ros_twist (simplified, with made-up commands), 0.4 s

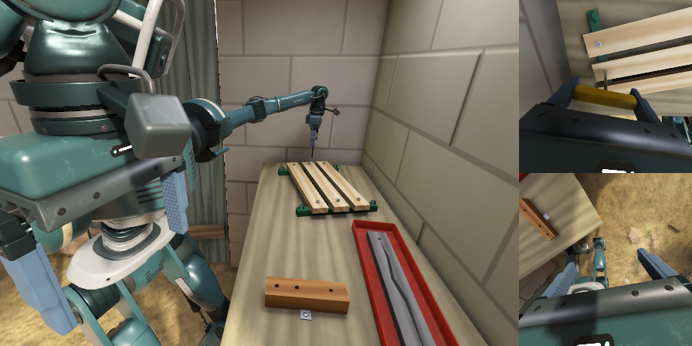R 320 -252 1161, 0 0 -100, 0 -100 0, 110. L 267 753 992, -2 1 -100, 10 -99 -1, 89. Base. Camera 496 -360 1322, -38 83 -41, 91 42 0

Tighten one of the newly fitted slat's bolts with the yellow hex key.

right_twist: {linear: {x: 0.000, y: 0.000, z: 0.000}, angular: {x: 0.00, y: 0.00, z: 0.00}}
right_gripper: {position: 0.110}
left_twist: {linear: {x: -0.026, y: -0.028, z: -0.050}, angular: {x: 0.28, y: 0.01, z: 0.00}}
left_gripper: {position: 0.079}
cmd_vel: {linear: {x: 0.000, y: 0.000}, angular: {z: 0.000}}
